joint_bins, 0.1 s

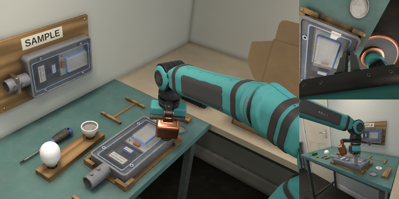R joints 3 -21 129 0 72 -150, 424 -21 60, 0 0 -100, -55 -83 0, 8. Camera -263 468 751, 71 -43 -55, -49 -87 5

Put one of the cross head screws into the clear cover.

128 128 128 128 128 168 0
